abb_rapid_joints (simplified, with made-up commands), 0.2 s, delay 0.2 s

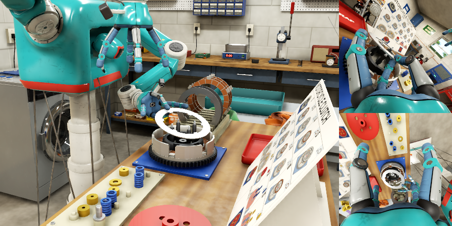R joints 129 93 -122 112 -65 82 93, 382 -405 1150, -1 0 -100, -50 87 1, 126, tips 0 -73 123, 72 0 123, 0 72 123, -72 0 123. L joints 71 1 -106 95 -31 -84 -66, 390 -167 980, 82 -57 1, -1 1 100, 0, tips 0 4 122, 75 0 122, 0 -5 122, -85 0 118. Torso joints 508. Base. Camera 657 -1074 1242, -26 92 -28, 96 28 2
T_ROB_R: MoveAbsJ [128.7,92.7,-122.0,111.9,-65.2,82.3,93.4], v10, fine, tool0;
T_ROB_R: g_MoveTo 126.1;
T_ROB_R: Set_thumb [0.0,-72.6,123.2];
T_ROB_R: Set_index [72.4,0.0,123.3];
T_ROB_R: Set_middle [0.0,72.4,123.3];
T_ROB_R: Set_ring [-72.4,0.0,123.3];
T_ROB_L: MoveAbsJ [71.2,0.5,-105.8,94.8,-30.9,-83.6,-66.3], v10, fine, tool0;
T_ROB_L: g_MoveTo 0.0;
T_ROB_L: Set_thumb [0.0,4.4,122.5];
T_ROB_L: Set_index [74.8,0.0,121.7];
T_ROB_L: Set_middle [0.0,-4.9,121.7];
T_ROB_L: Set_ring [-85.0,0.0,117.6];
Set_torso [507.8];
Set_base [0.0,0.0,0.0];

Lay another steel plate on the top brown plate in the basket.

T_ROB_L: MoveAbsJ [68.7,-1.3,-107.4,89.8,-32.7,-82.3,-64.2], v100, fine, tool0;
T_ROB_L: Set_thumb [0.0,-21.7,99.4];
T_ROB_L: Set_index [75.7,0.0,122.3];
T_ROB_L: Set_middle [0.0,28.1,89.7];
T_ROB_L: Set_ring [-85.6,0.0,117.4];
